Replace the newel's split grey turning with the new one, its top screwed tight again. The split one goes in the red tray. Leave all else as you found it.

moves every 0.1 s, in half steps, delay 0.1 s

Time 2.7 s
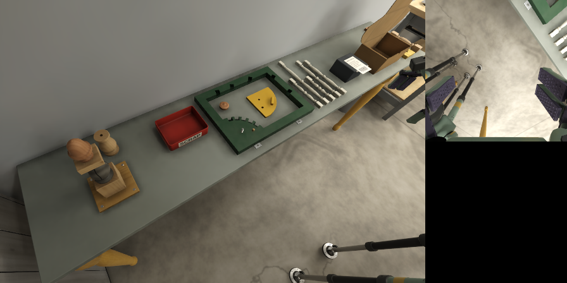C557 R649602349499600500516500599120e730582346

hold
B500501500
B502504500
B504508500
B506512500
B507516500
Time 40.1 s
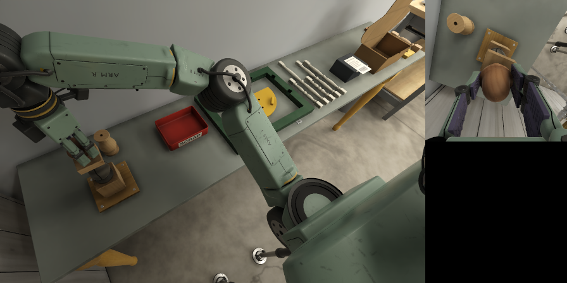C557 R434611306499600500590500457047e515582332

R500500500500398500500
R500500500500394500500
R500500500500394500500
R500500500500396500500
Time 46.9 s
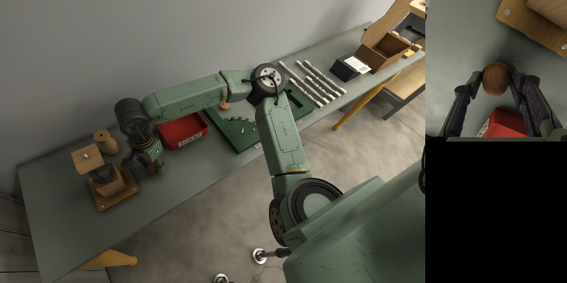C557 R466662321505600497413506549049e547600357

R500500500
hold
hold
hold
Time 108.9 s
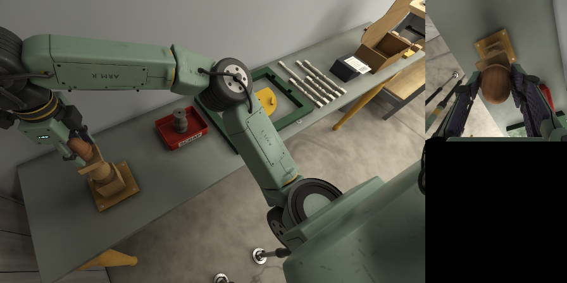C557 R434612306500600500503500600047e515580332

R499500501500606500500e494508503
R499500501500606500500
R499500501500608500500e501498499
R499500501500608500500e497502500
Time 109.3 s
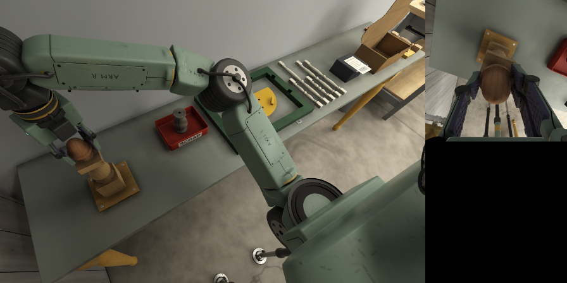C557 R434612306500600500579500562047e515580332

R499500501500606500500
R499500501500608500500e497504503
R499502501500608500500
R499502501500606500500e499502501
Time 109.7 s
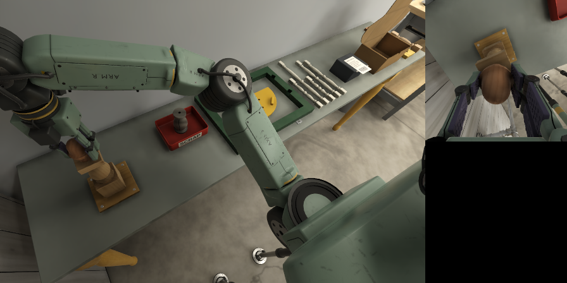C557 R434612306500600500599500488047e515580332

R499502501500604500500e496506501
R499502501500586500500
R499502501500562500500
R499502501500534500500
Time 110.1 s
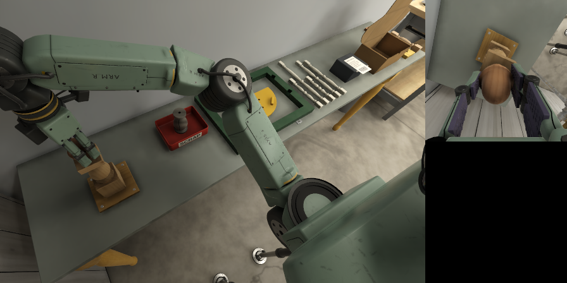C557 R434612306500600500580500440047e516580332

hold
hold
R500500500
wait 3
R500500500500496500510
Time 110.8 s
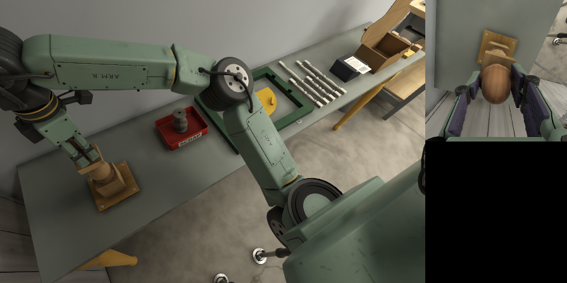C557 R434612306500600500576500435047e516579331

R499500501500490500500
R499500501500470500500
R500502500500448500500
R501502499501424499500
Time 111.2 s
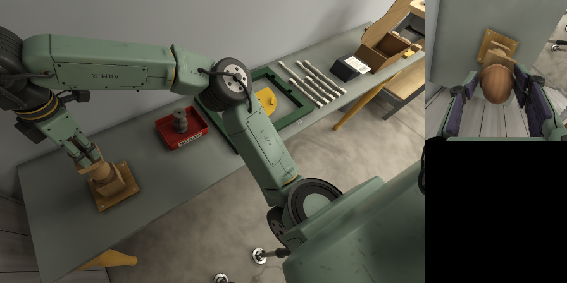C557 R433612306500600500588500453057e515580332

R500500500500406500500
R500500500500396500500
R500500500500394500500
R499500499500394500500
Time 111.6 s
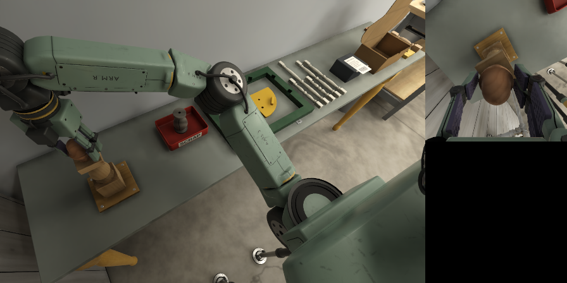C557 R433612306500600500594500534057e513584333

R500500500500392500500
R500500500500394500500
R500500500500396500500
R500500500500392500500e486522502
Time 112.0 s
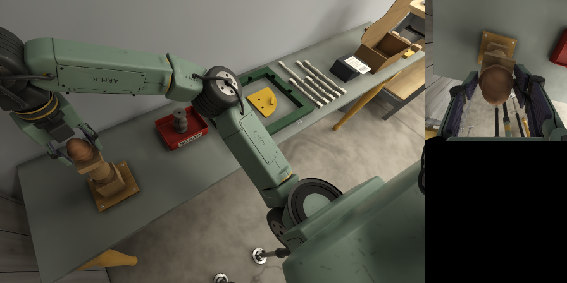C557 R433612306500600500551500586057e511588334

R500500500500394500500
R500502500500394500500e500500500
R500500500500394500500
R500498500500394500500
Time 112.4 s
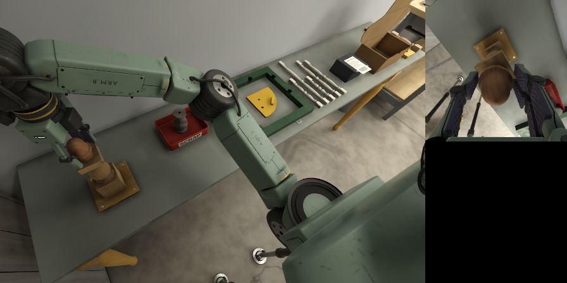C557 R433612306500600500467500594057e510590334

R500500500500394500500e504494499
R500502500500392500500
R501500499500396500500
R499500499500394500500
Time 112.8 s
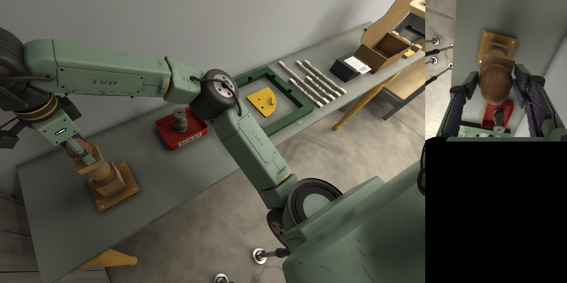C557 R434612306500600500415500552057e510590334

R499500501500392500500e499506501
R500500500500392500500
R501500501500392500500e501500501
R500500500500394500500
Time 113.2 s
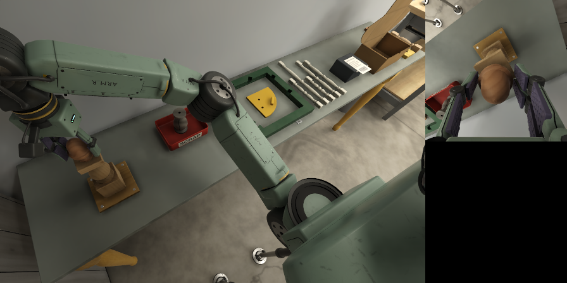C557 R433612306500600500406500467057e509592334

R500500500500394500500e500498500
R500500500500392500500
R500500500500398500500e503498500
R500500500500414500500
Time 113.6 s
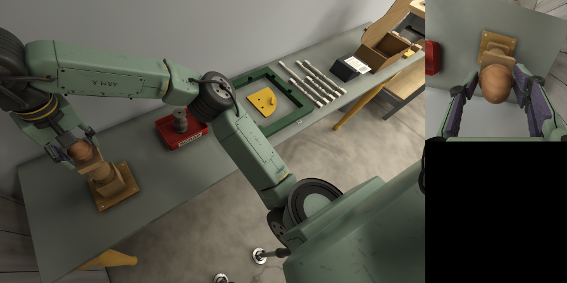C557 R433612306500600500447500415057e509592334

R500500500500438500484
R500500500500470500500
R500500500500498500500
R500500500500528500500
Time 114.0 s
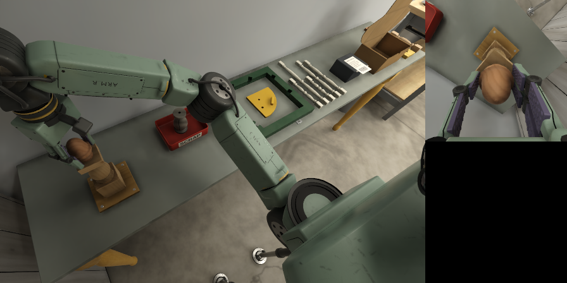C557 R433612306500600500471500404048e509592334

R500500500500552500500
R500500500500576500500
R500500500500594500500
R500500500500604500500e513476496
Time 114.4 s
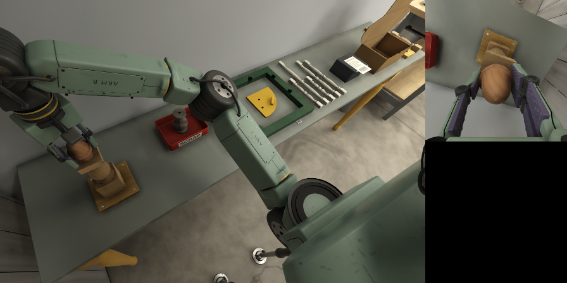C557 R433612306500600500421500439047e510590334

R500500500500606500500
R500500500500608500500
R499500499500606500500
R499500499500608500500
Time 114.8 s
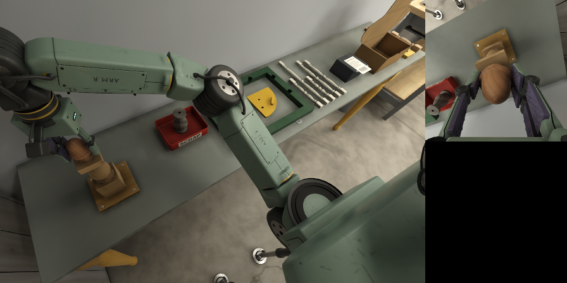C557 R434612306500600500400500503047e513585333

R499500499501608499500
R499500499501608499500
R499500499500604500500
R499500499500608500500e503490497
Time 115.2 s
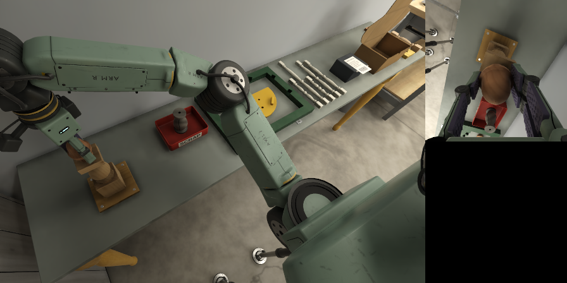C557 R434612306500600500431500573047e515581332

R497500500500606500500e500498500
R497500500500606500500e501498499
R497500500500608500500e497504500
R497500500500608500500
